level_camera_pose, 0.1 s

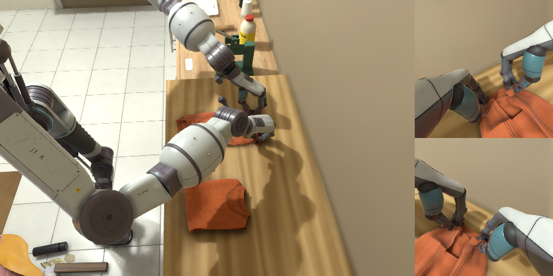R 183 900 696, 3 97 25, 97 -9 22, 0, tips 23 50 151, 32 69 154, 6 65 152. L 174 898 807, 7 97 -25, -99 9 9, 0, tips 23 -51 151, 29 -70 154, 6 -70 153. Base. Camera 922, 0 80 60, 100 0 0
R546725424503597525597491522000t500500500i500500500m500500500 L543725452507597475401509509000t500500500i500500500m500500500 B500500500

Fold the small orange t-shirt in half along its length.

R546726424502597525597492522001t502523490i498482492m501495498 L543726452506597475401509509000t502477490i500519492m501508497
